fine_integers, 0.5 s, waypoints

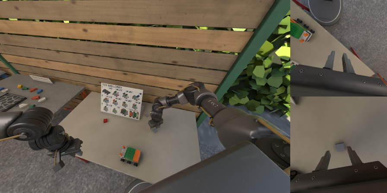R 483 -241 47, 0 0 -100, 9 -100 0, 54. L 387 255 255, 0 0 -100, 11 99 0, 24. Base. Camera 128 -27 817, 68 -24 -70, -33 -94 0
48278,-24094,4739,31336,1420,70,5367,38659,25466,25523,-1693,-31347,24,2428,0,0,0

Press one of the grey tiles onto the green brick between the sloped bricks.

47922,-24556,1413,31397,1230,1,5367,38647,25466,25515,-1693,-31348,23,2428,0,0,-1
